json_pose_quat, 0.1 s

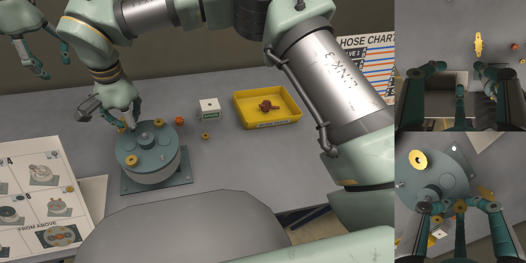R 456 102 181, 0 0 -100, 92 38 0, 21, tips 0 -19 146, 17 9 145, -15 9 145. L 590 274 290, 0 0 -100, 50 -87 0, 59, tips 0 37 147, 33 -19 147, -32 -19 147. Camera 101 -12 570, 60 -11 -79, -18 -98 0
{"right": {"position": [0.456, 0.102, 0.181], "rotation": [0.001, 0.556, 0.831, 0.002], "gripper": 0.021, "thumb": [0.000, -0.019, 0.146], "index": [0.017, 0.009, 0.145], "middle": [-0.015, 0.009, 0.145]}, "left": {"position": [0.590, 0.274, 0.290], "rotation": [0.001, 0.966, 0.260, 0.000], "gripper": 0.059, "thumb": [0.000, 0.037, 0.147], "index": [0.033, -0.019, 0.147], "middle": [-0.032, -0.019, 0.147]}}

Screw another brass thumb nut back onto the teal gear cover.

{"right": {"position": [0.458, 0.101, 0.181], "gripper": 0.006, "thumb": [0.000, -0.005, 0.139], "index": [0.001, -0.001, 0.136], "middle": [0.000, -0.001, 0.136]}, "left": {"rotation": [0.000, 0.966, 0.260, 0.001], "gripper": 0.058}}
